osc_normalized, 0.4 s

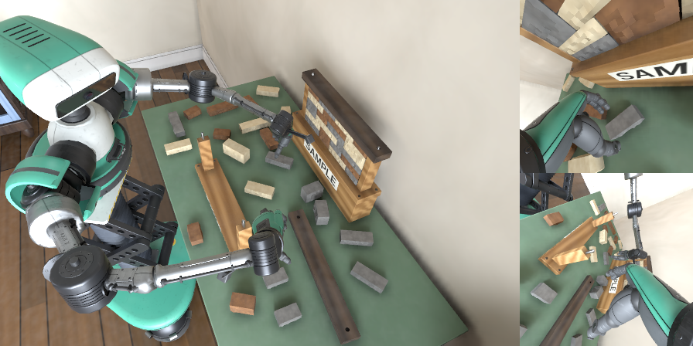R 592 -250 1060, 43 19 -88, -41 91 0, 96, tips 15 -12 123, 23 106 124, 6 106 125, -10 40 66, -21 39 60. L 601 223 883, -22 -5 -97, -34 -93 13, 64, tips 15 -7 124, 24 -86 126, 6 -86 125, -10 -41 66, -22 -39 60. Base. Camera 572 -669 1837, -3 63 -78, 100 5 0

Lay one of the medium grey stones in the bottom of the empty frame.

[0.000, 0.000, 0.000, 0.000, 0.000, 0.000, -1.00, 0.000, 0.000, 0.000, 0.000, 0.000, 0.000, 0.000, 0.000, 0.000, 0.000, 0.000, 0.000, 0.000, 0.000, 0.000, -0.008, 0.011, -0.035, 0.000, 0.000, 0.000, -0.31, 0.000, -0.007, 0.000, 0.000, 0.000, 0.000, 0.000, 0.010, 0.000, 0.000, 0.000, 0.000, 0.000, 0.000, 0.000, 0.000, 0.000, 0.000]
